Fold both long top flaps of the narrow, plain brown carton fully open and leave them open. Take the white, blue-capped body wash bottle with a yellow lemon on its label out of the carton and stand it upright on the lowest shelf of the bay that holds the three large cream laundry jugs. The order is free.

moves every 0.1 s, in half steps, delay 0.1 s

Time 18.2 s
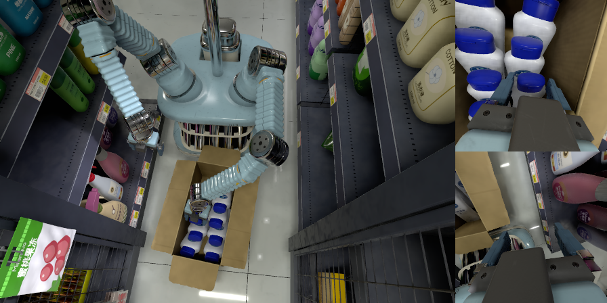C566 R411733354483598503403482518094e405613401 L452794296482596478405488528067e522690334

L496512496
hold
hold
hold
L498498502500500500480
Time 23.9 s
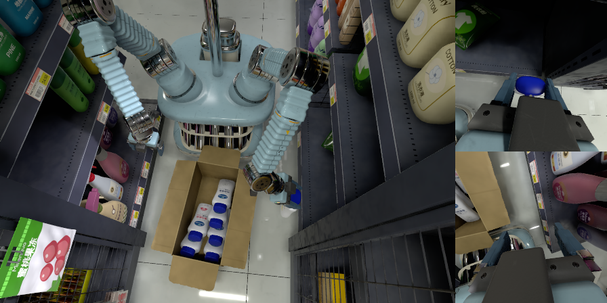C566 R411733354482598503403482518094e405613401 L552733305566575489483500401059e540631360

L570524502500494498500
L584530503500492498500
L590534503500492498500
L582530503498494500500
L568524500
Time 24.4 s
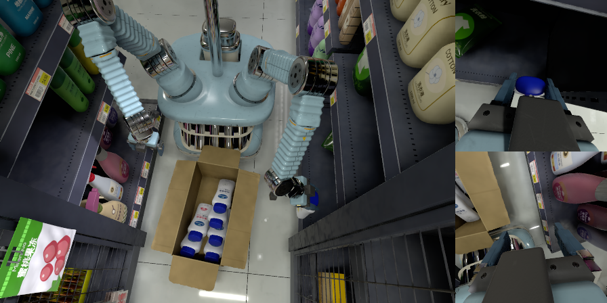C566 R411733354482598503403482518094e405613401 L572742305567574492489500401059e547636358

L556520499
L540514498
L526508498
L512502499
hold
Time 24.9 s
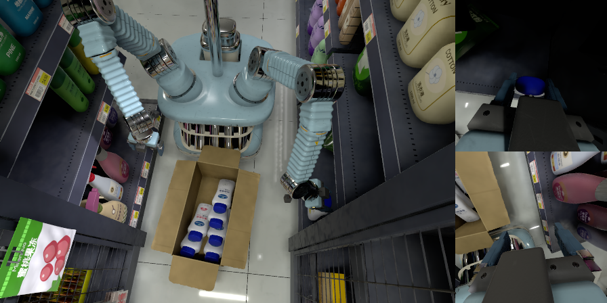C566 R411733354482598503403482518094e405613401 L582747304567574492489499401059e550639357

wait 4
L498492502
hold
hold
hold
L498498500
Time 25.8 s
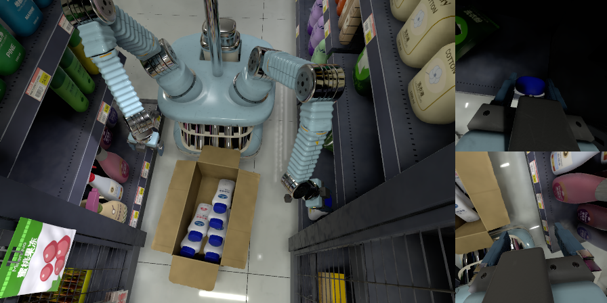C566 R411733354482598503403482518094e405613401 L582746305567574492489499401059e551639357

L498502500
L500506500
L500506502
L498506502
L498494500
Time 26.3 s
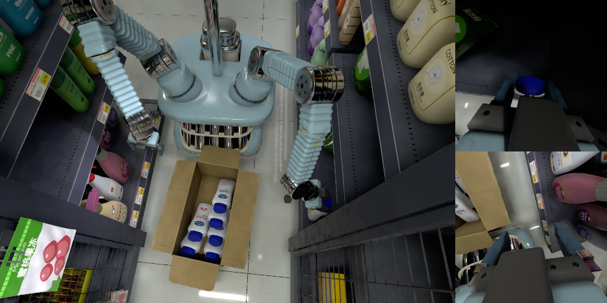C566 R411733354482598503403482518094e405613401 L582748304567574492489499401059e550640356

L500494500
hold
L500494502
hold
hold
L500496500500500500516
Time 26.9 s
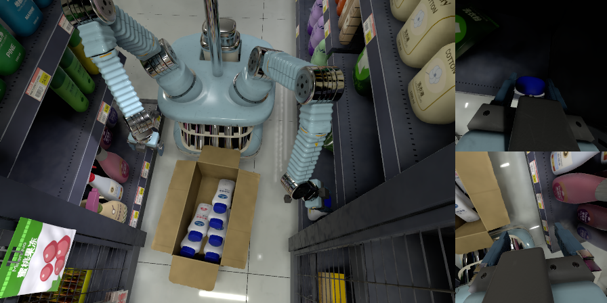C566 R411733354482598503403482518094e405613401 L582748304567574492489499401059e550639356

hold
hold
L498498502
L494494502500500500512
L480486503
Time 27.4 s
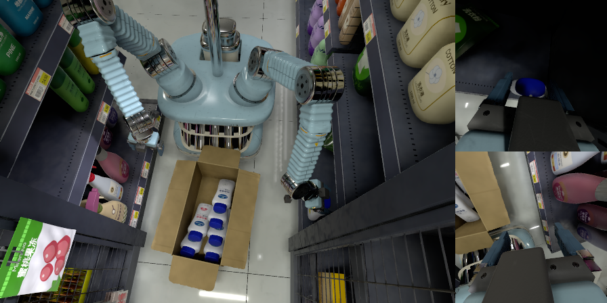C566 R411733354482598503403482518094e405613401 L582748305567574492489500401087e550639356

L460472504500500500507
L434456508
L416446509
L405440512
L407440512
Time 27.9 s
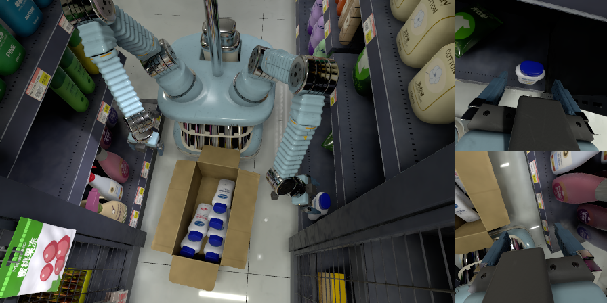C566 R411733354482598503403482518094e405613401 L565737306567574492489499401094e544633360

L420450511
L444464507
L472480504
hold
L500498500
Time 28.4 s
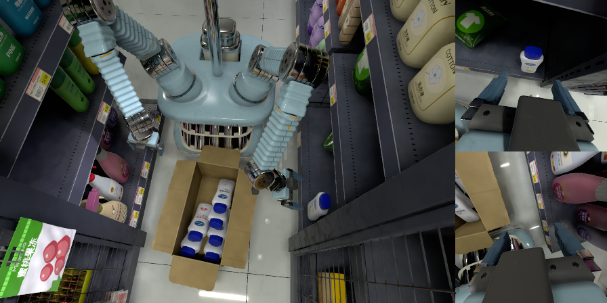C566 R411733354482598503403482518094e405613401 L552730308567574492489500401094e539629363

hold
hold
hold
hold
hold
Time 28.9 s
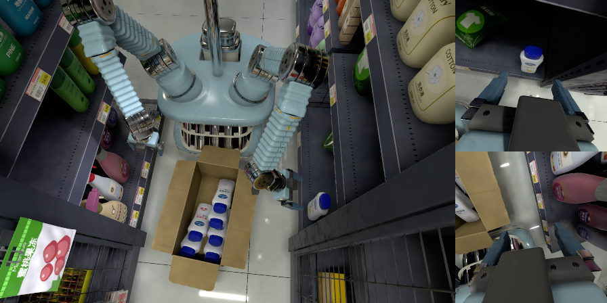C566 R411733354482598503403482518094e405613401 L552730308567574492489500401094e539629363

hold
hold
hold
hold
hold
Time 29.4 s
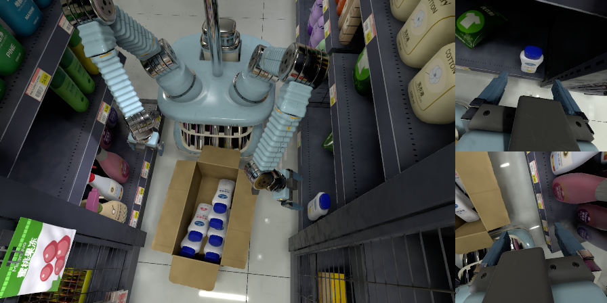C566 R411733354482598503403482518094e405613401 L552730308567574492489500401094e539629363

done
